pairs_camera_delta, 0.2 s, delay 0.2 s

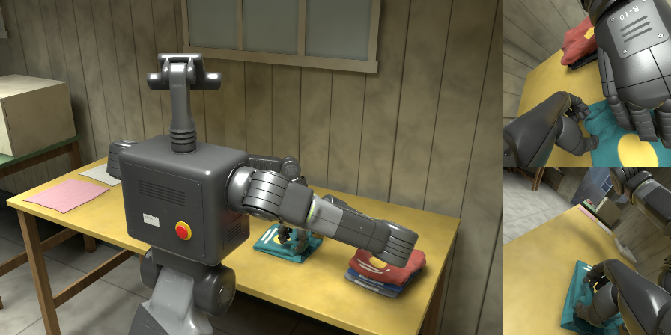R 127 251 1563, -14 85 50, -77 -42 49, 40, tips 15 19 124, 21 74 126, 4 75 125, -13 75 122, -27 77 109. L 190 208 1663, -17 88 44, -94 -28 20, 40, tips 15 -19 125, 21 -75 126, 4 -74 125, -12 -75 122, -28 -77 109. Base. Camera 905, -2 -92 -39

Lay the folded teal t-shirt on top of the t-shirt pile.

R: position x=-2 y=-18 z=-8 rotation rx=+0.1 ry=+4.5 rz=+2.1 grip=+1 thumb thumb_x=+0 thumb_y=+0 thumb_z=+0 index index_x=+0 index_y=+0 index_z=+0 middle middle_x=+0 middle_y=+0 middle_z=+0 ring ring_x=-1 ring_y=+0 ring_z=+1 little little_x=+0 little_y=-1 little_z=+0 | L: position x=-2 y=-19 z=-6 rotation rx=-0.9 ry=+1.4 rz=-2.2 grip=+1 thumb thumb_x=+0 thumb_y=+1 thumb_z=+0 index index_x=+0 index_y=-1 index_z=+0 middle middle_x=-1 middle_y=-1 middle_z=+0 ring ring_x=+0 ring_y=+0 ring_z=+0 little little_x=+0 little_y=+1 little_z=+0 | base forward=+0 left=+0 turn_left=+0.0
